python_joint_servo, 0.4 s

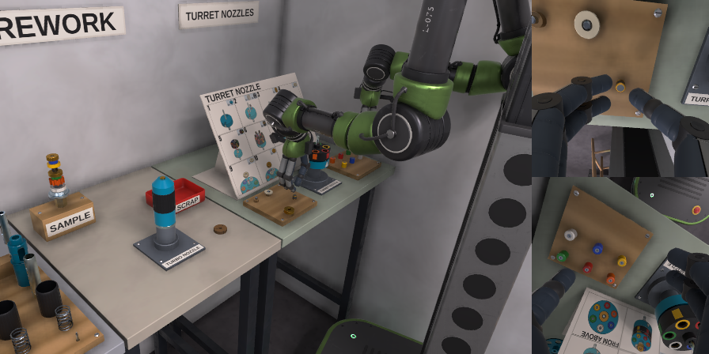R joints -3 -34 125 -38 -79 -105, 273 -277 143, 0 0 -100, -36 93 0, 88, tips 0 -53 145, 12 52 147, -12 52 147. L joints -24 -6 91 40 -80 95, 369 16 61, 0 0 -100, -23 -97 1, 16, tips 0 17 145, 12 -16 147, -12 -16 147. Torso joints 787. Base. Camera -11 961 602, 39 -80 -46, -88 -47 6
right.servo_j([-0.054, -0.587, 2.184, -0.666, -1.386, -1.834])
right.gripper.move(0.088)
right.move_thumb(0.000, -0.053, 0.145)
right.move_index(0.012, 0.052, 0.147)
right.move_middle(-0.012, 0.052, 0.147)
left.servo_j([-0.417, -0.110, 1.593, 0.704, -1.390, 1.653])
left.gripper.move(0.016)
left.move_thumb(0.000, 0.017, 0.145)
left.move_index(0.012, -0.016, 0.147)
left.move_middle(-0.012, -0.016, 0.147)
torso.move(0.787)
base.move(0.000, 0.000, 0.000)

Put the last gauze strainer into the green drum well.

left.servo_j([-0.423, -0.101, 1.536, 0.702, -1.342, 1.622])
left.move_index(0.012, -0.016, 0.146)
left.move_middle(-0.012, -0.016, 0.146)
